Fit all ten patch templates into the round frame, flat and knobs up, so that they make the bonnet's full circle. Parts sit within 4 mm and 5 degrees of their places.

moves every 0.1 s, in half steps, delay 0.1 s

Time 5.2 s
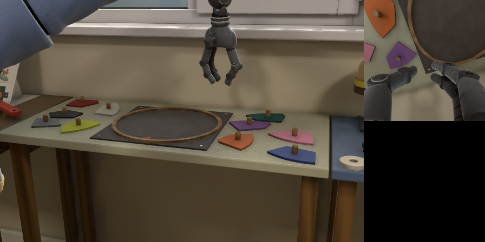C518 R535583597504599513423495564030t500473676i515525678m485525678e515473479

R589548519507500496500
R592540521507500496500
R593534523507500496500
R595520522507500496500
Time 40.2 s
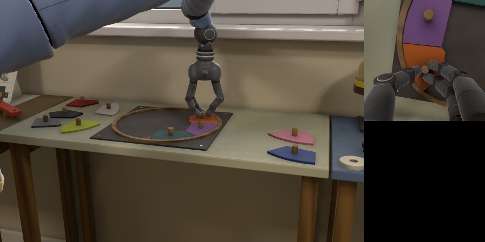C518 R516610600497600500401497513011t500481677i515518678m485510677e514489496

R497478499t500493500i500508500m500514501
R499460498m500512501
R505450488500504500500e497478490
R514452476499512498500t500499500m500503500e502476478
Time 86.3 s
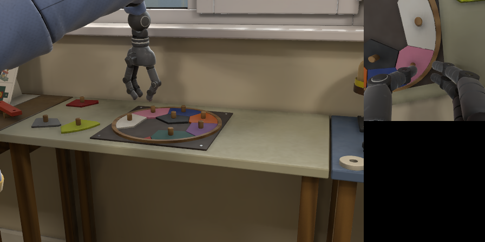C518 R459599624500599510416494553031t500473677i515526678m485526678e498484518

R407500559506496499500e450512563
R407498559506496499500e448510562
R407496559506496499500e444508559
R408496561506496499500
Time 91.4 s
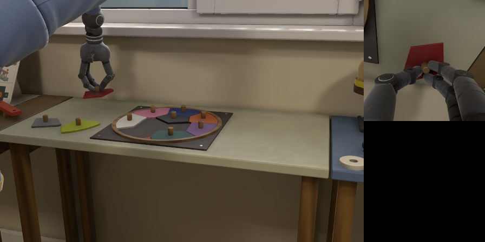C518 R422596641493597522400492504006t500484676i515517678m485508677e483480531

R568498429497462499500
R568498429497462499500e557490431
R566498430498464501500e553488431
R566498430500464500500t500502500i500495498e548488431
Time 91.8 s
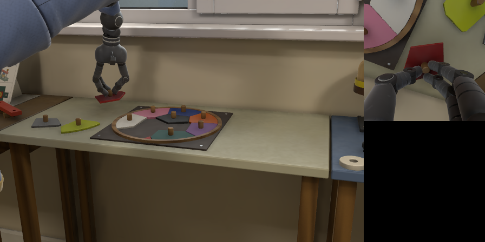C518 R436596626488597519403492477006t500484676i515517678m485508677e496477515

R566498430499462498500e545490433
R566498430499462498500e540492433
R567498428497462499500e536488434
R566498430497462499500e532490436
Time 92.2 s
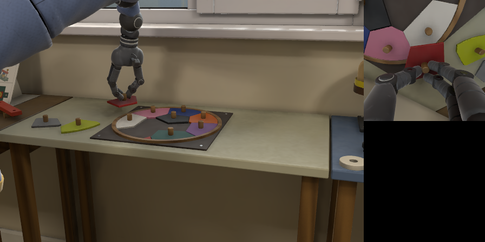C518 R451596611483597515413492452006t500484677i515517678m485508677e505474500

R564498431499462498500e528490440
R565498433500464500500e524488441
R558502437498466501500
R553510443497470499500
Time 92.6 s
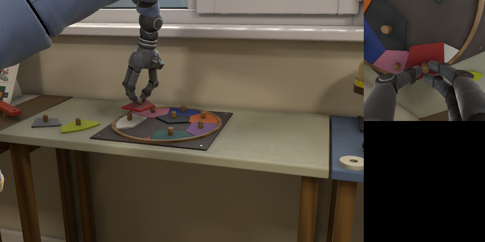C518 R465597597479597510429492430006t500484677i515517678m485508677e511471487

R536526461499480498500
R518538478499488498500
R506536490
R499524498
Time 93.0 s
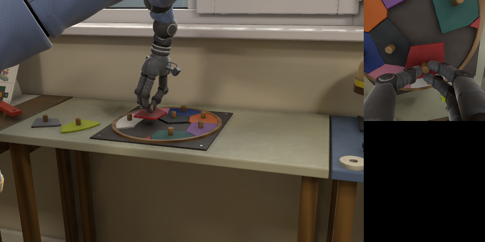C518 R472603589478597507439492421006t500484677i515517678m485508677e513474484

R498510501
hold
hold
R496498500
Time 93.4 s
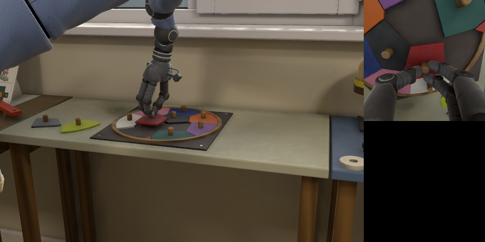C518 R472605589478597506439492421006t500484677i515517678m485508677e514475485

hold
hold
hold
R496498500
hold
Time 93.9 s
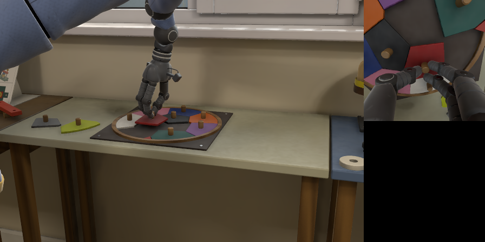C518 R472605589478597506439492421006t500484677i515517678m485508677e514475485

hold
hold
R496502500
R496506500500502500500
R496510500498502501500
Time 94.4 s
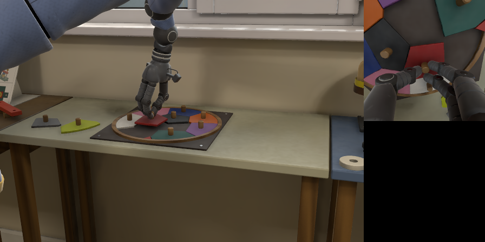C518 R472606589478597506439492421006t500484677i515517678m485508677e514476486

R497510502
R498506504
R498502504
R496500505
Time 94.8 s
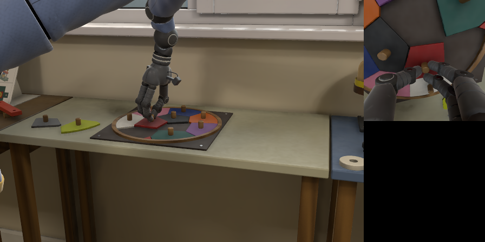C518 R472608590478597506439491422006t500484677i515517678m485508677e514477487

R496500505
R498502504e498500508
hold
hold
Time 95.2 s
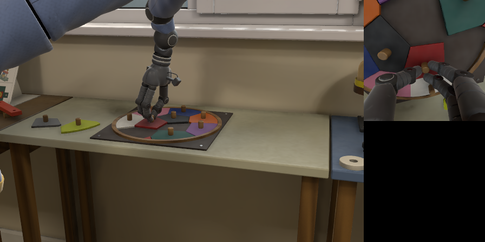C518 R472609591478597506439491422006t500484677i515517678m485508677e513477488

R497498499i500497499
Ri500496499
hold
R497498499t500502499i500497499
R497500499t500501500i500499500
R497502499t500499500i500501500m500501500
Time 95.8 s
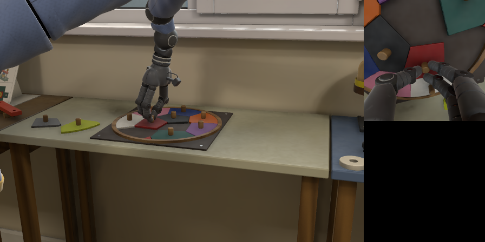C518 R472609591478597506439491422006t500484677i515517678m485508677e513477488

Rt500498500i500502500m500503500
Rt500496500i500503500m500504500
Rt500495500i500504500m500505500
R497494499t500490500i500510500m500514501
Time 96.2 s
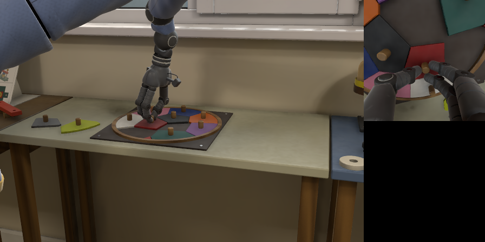C518 R472610591478597506439491422012t500481677i515519678m485511677e513477488

R497474499t500490500i500507500m500513501
R494454501t500494500i500503500m500510501
R478446501499498498500
R457452501498498497500t500501500m500502500
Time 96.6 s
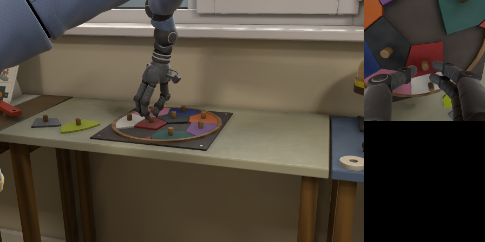C518 R471604591478597506439491422031t500472677i515526678m485524678e512473487

R425470501498500492500
R396486504497500490500e460474550
R380496504496498489500
R380498504496498489500
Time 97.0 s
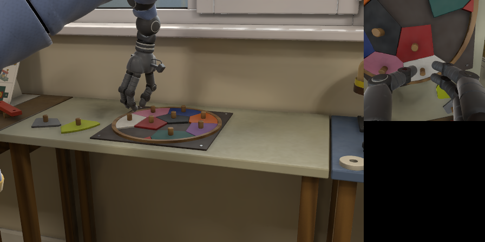C518 R455599591484599504439493421031t500473677i515526678m485525678e504467496

R379498502498498488500
R381498501498498488500e435482576
R382498503496498489500e429480577
R385498503497498490500e426484576
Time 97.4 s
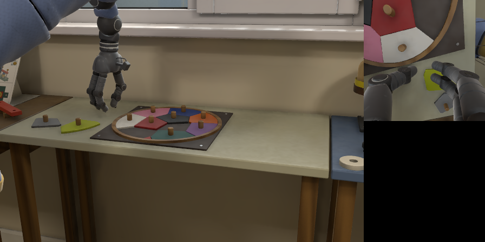C518 R430599591493600502439497421031t500473677i515526678m485525678e490463511

R400500502498498492500
R420502501498498492500
R450508501
R472510500499500498500
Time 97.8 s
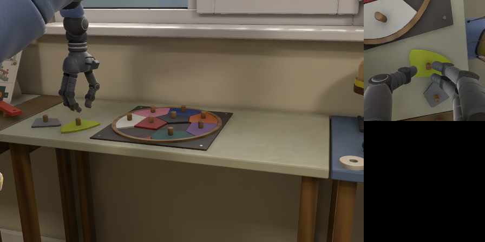C518 R411599592500600500440500420031t500473677i515526678m485525678e478461523

R490506499
R496500500
hold
hold
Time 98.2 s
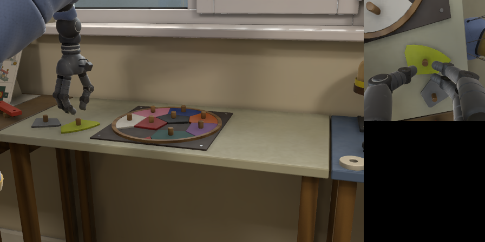C518 R410601592500600500440500420031t500473677i515526678m485525678e477462524

R496512500t500505500i500496500m500496500
R496528500t500506500i500495500m500495500
R498536501t500506500i500495500m500495500
R498536501t500506500i500495500m500495500e502522515
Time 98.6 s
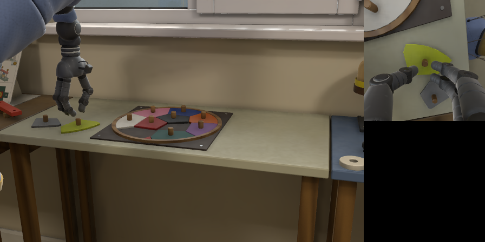C518 R409605592500600500440500420022t500477677i515522678m485522678e478465526

R497528499t500506500i500495500m500495500
R496518498t500506500i500495500m500495500
R496508500t500506500i500495500m500495500
R497504499t500501500i500499500m500495500
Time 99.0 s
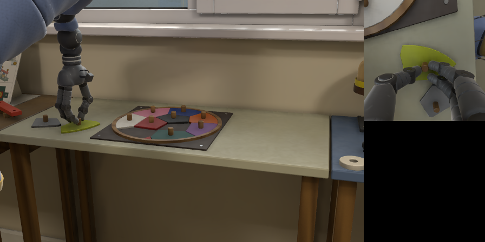C518 R409610592500600500440500420011t500484677i515517679m485516678e477467528

R497502499t500500499m500495500
Rm500495500
Rm500495500
Rt500502499i500498499m500500499
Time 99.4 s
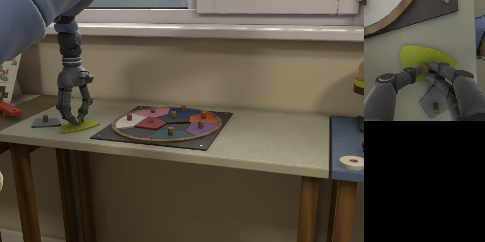C518 R409611592500600500440500420008t500484677i515518679m485511678e477468528

Rt500504499i500496499m500499499
hold
R498496501i500496499
R498476501
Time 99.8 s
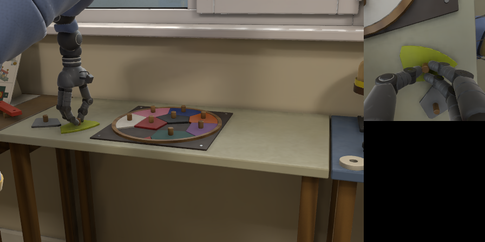C518 R409611592500600500440500420006t500485677i515517679m485509677e477467528

R497456499
R504440495502506499500i500495498
R517438490500516500500
R546450481500538500500e535480448
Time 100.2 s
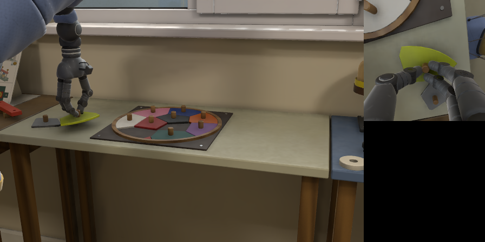C518 R411600591500600501436500423006t500485677i515517679m485509677e479462522

R573468470498560501500e552494438
R590486460498574501500e571510430
R598494458500578500500e573522431
R602498456499582498500e571524427
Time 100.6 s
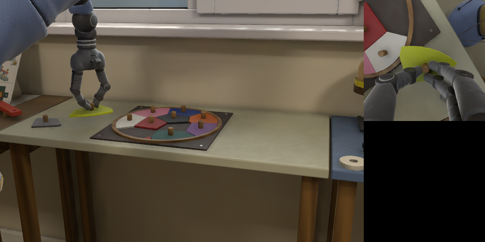C518 R429596584500600501407500463006t500485677i515517678m485509677e493462508

R599498455497582499500e566524426
R598498458498582501500e562524423
R598498458499580498500e558524424
R593502461499576498500e550524430
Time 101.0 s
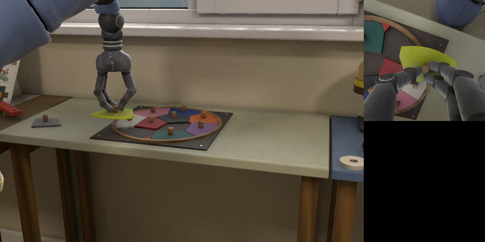C518 R451596575499600500402499521006t500485677i515517678m485509677e506467491

R580510466499566498500e543526441
R555524476499546498500e533530465
R529538486499526498500e522534490
R509536495499512498500e514528504
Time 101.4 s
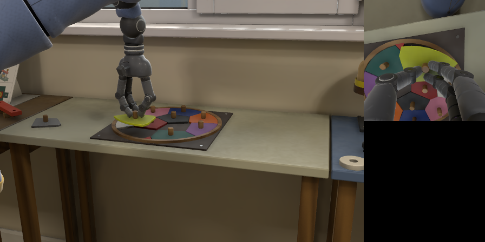C518 R464602569500600500416500554006t500485677i515517678m485509677e513473483

R500526500e508520507
R497512499e503510505
hold
hold
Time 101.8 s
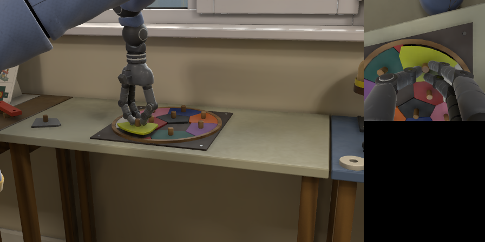C518 R464606569500600500417500556006t500485677i515517678m485509677e514475484

hold
R496502500
R494508501500502500500
R496512500
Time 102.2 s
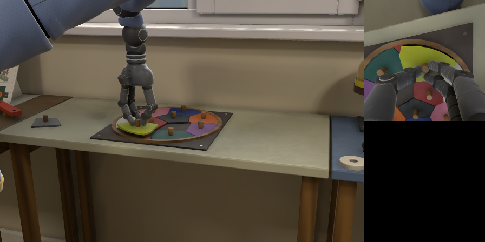C518 R464606569500600500417500556006t500485677i515517678m485509677e514475485

R498512501
R497508499498500501500
R495506498
R495504498500500500500
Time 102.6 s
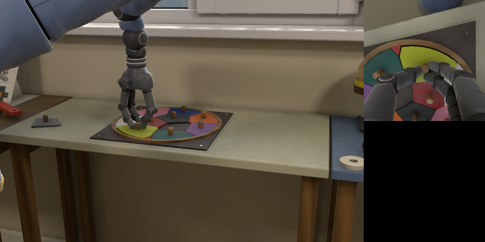C518 R464609569500600499417500556006t500485677i515517678m485509677e514477486

hold
R497500499
hold
hold
hold
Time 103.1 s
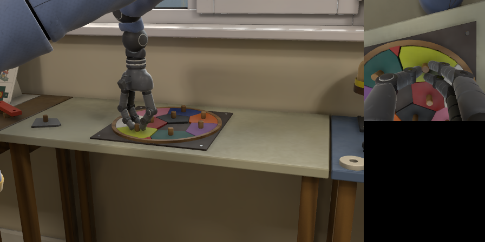C518 R464610569500600499417500556006t500485677i515517678m485509677e515477486

hold
hold
R499496498
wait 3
R498500501t500501499i500498499
Rt500499500i500499500
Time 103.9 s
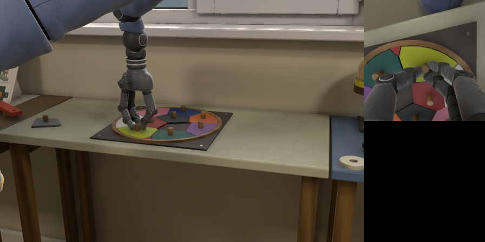C518 R464609569500600499417500556006t500485677i515517678m485509677e515477485

R497500499t500498500i500501500m500502500
Rt500497500i500503500m500503500
Rt500496500i500504500m500505500
R497494499t500493500i500508500m500511501
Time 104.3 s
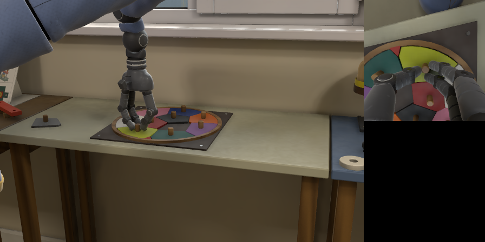C518 R464610569500600499417500556012t500481677i515520678m485512677e515478485

R496478500t500491500i500508500m500513501
R494458501i500504500m500511501
R485450506e488472495
R472452511t500499500m500503500e482470508
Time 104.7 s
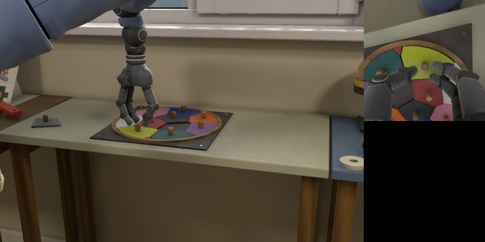C518 R463603569500600500417500556030t500473677i515526679m485524678e513474484

R442466524e476480534
R418482533e468492557
R403494539e461498573
R396496540e458500577
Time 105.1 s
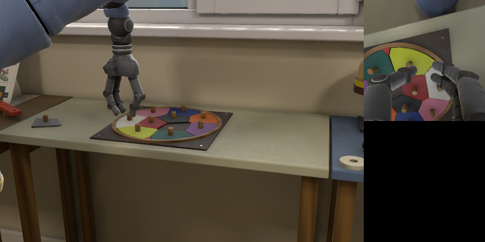C518 R448599575500600499417501556031t500472677i515526679m485526678e506470495

R396496540500502500500e457502578
R396498540e454504577
R398500539e450506574
R396498540501500502500e446506572
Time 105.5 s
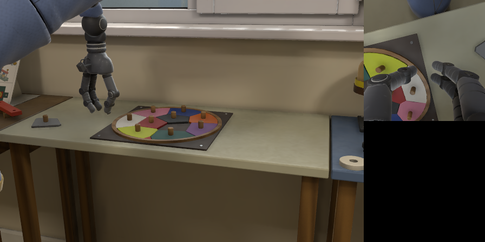C518 R427599584501600499418501557031t500472677i515526679m485526678e495470512

R398498539e445508570
R399498541e443508569
R398498539e437508568
R398498539e434510565
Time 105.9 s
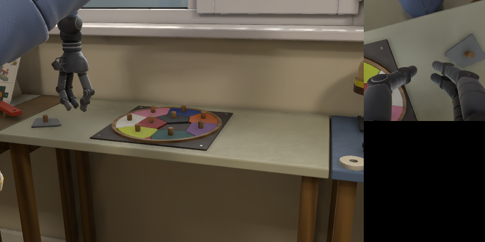C518 R406599592500600499418501557031t500472677i515526679m485526678e481470527

R400498538501502502500e433508561
R404498538e436512557
R421500531
R438504524
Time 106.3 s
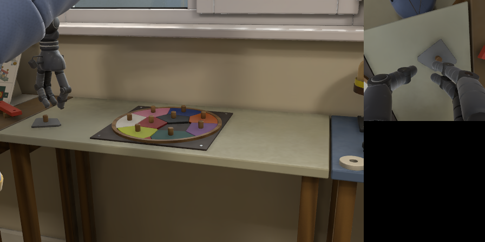C518 R387599600500600499418500558031t500472677i515526679m485526678e467472539

R461508516
R478510506502500499500
hold
R497500499
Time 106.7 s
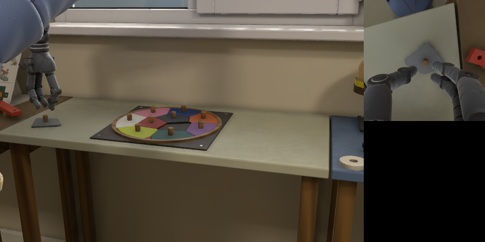C518 R381601602500600500419500558031t500472677i515526679m485526678e462473543

hold
hold
hold
R497512499t500504500i500495500m500495500
R499528498t500505500i500494500
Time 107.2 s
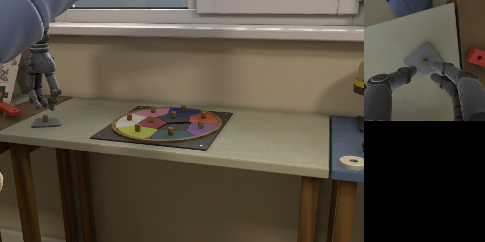C518 R381602602500600500418500558029t500473677i515525679m485525678e462474543

R500538500t500505500i500494500m500495500
R498536501t500505500i500494500m500495500e502526512
R497528499t500505500i500494500m500495500e500516509
R497518499t500505500i500494500m500495500
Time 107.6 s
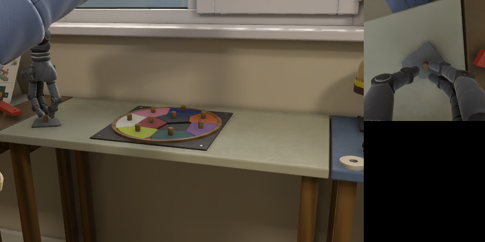C518 R382609602500600500418500558016t500480677i515517679m485518678e462479545

R497510499t500505500i500494500m500495500
R497504499t500501500i500498499m500495500
Rt500499500i500499499m500494500
Rm500494500
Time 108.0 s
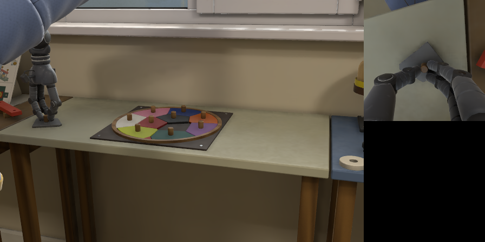C518 R381611602500600500418500558010t500482677i515515679m485512678e462479546

Rm500494500
Rt500504499i500497499m500499499
Rt500506498m500500499
Ri500496499m500500499
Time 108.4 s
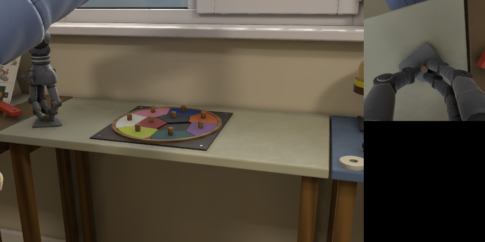C518 R381611602500600500418500558007t500482677i515515678m485508678e462480546

R499496498
R499476498
R499452498
R508436498500498500500i500495498
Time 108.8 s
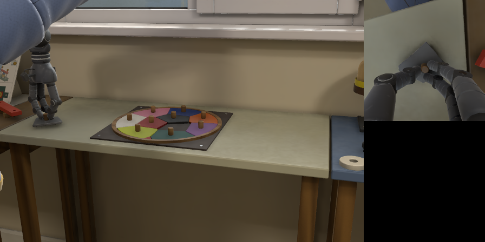C518 R382606602500600500418500558006t500483676i515516679m485508677e463477544

R522438494500492500500e513456467
R553452488500482500500
R584470482500474500500
R605488478500468500500
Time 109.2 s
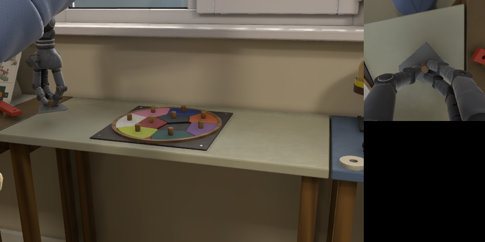C518 R392597600500600500412500548006t500483676i515515678m485508677e470469535

R613496477499466498500e566486437
R612498475499464498500e560484436
R609496477499464498500e558486435
R609498477499466498500e557488433
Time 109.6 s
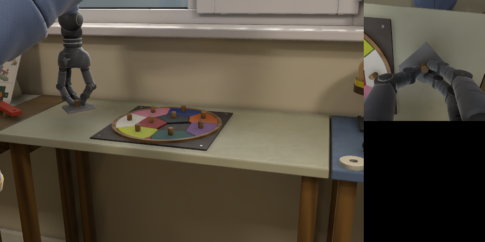C518 R416596595500600500403500524006t500483676i515515678m485508677e483466521

R612498478499466498500e552490434
R612498478501464497500e549492436
R612498478501464497500e547494437
R611498476499464498500e540494441
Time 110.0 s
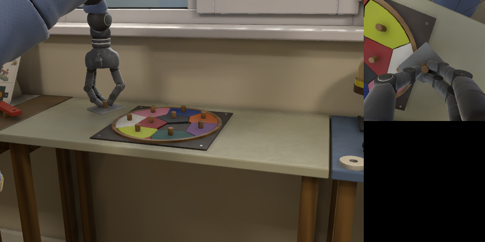C518 R440596591500600500400500498006t500483676i515515678m485508677e494464507

R611496476499466498500e537494440
R611496476501466497500e534496442
R612496478501464497500e532496443
R612498478499464498500e528498447
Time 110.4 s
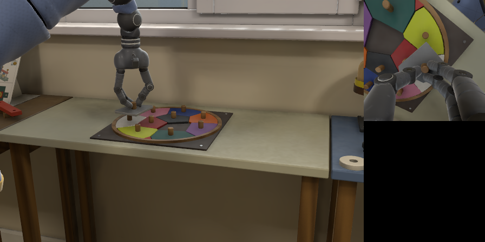C518 R464596586500600500404500473006t500483676i515515678m485508677e502462494

R609498477499466498500e528504452
R603502478501468497500e542530453
R590508481501470497500e542538460
R566524486499478498500e539550476
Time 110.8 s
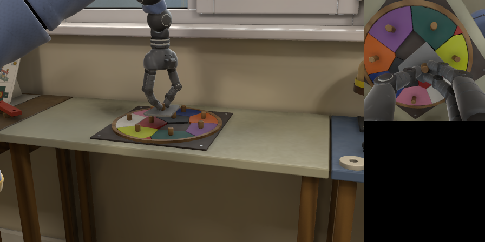C518 R486597582499600500413500451006t500483676i515515678m485508677e510466484

R537536493499488498500e533556493
R512538498e524548502
R500526500501498497500
R496512500
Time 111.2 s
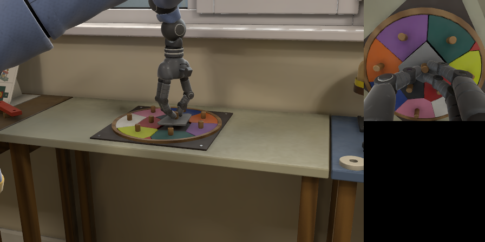C518 R492605581500600500416500446006t500483676i515515678m485508677e514474483

hold
hold
hold
R497502499497502502500
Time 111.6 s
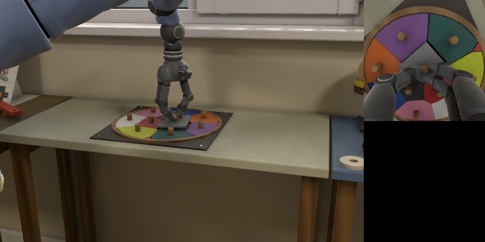C518 R492605581500600500416500446006t500483676i515515678m485508677e514475483

R497506499493502504500
R496512500491500505500
R498514501493500504500
R497510499495500503500
